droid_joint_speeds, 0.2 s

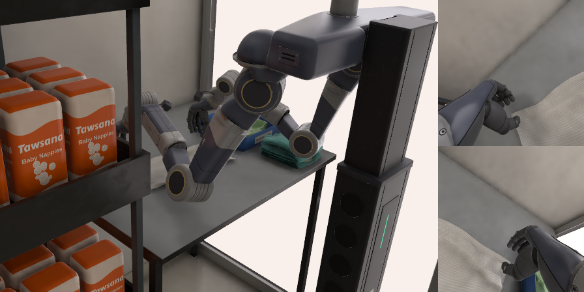R joints -21 25 4 86 -13 -76 22, 560 -70 857, 1 5 -100, 100 -7 0, 33, tips 15 23 124, 21 71 125, 4 71 125, -13 71 122, -28 74 109. L joints 32 32 -42 84 16 -70 9, 585 208 853, 1 0 -100, -100 7 -1, 33, tips 15 -23 124, 21 -71 125, 4 -71 125, -13 -71 122, -27 -74 109. Torso joints 595. Base. Camera -556 1014 1560, 61 -66 -44, -71 -70 6

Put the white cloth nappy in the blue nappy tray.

[0.11, 0.01, -0.05, 0.19, 0.36, -0.05, -0.67, 0.65, 0.000, 0.000, 0.000, 0.000, 0.000, 0.000, 0.000, 0.000, 0.000, 0.000, 0.000, 0.000, 0.000, 0.000, 0.000, 0.31, -0.05, -0.17, 0.34, 0.43, -0.13, -0.58, 0.65, 0.000, 0.000, 0.000, 0.000, 0.000, 0.000, 0.000, 0.000, 0.000, 0.000, 0.000, 0.000, 0.000, 0.000, 0.000, 0.000, 0.000, 0.000, 0.00]
